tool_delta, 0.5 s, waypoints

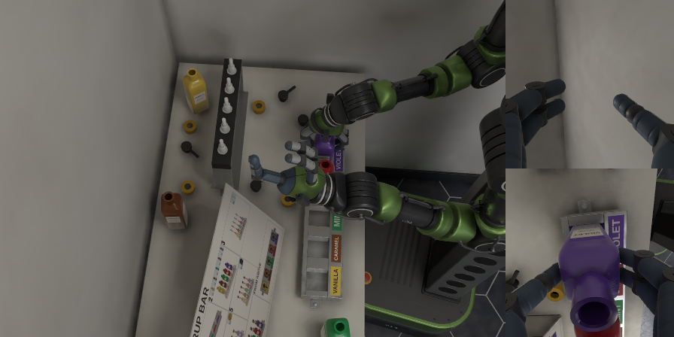R 172 1414 717, 4 100 0, 100 -4 -9, 49, tips 0 -33 145, 12 33 147, -12 33 146. L 22 883 422, -47 -88 1, -88 47 2, 50, tips 0 34 146, 12 -33 147, -12 -33 147. Base. Camera 1548, -1 91 41, 100 1 0

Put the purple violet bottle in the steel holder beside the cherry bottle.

R500500501500500501507t500496500i500504500m500504500 L485532479480518536519t500509500i500492500m500492500
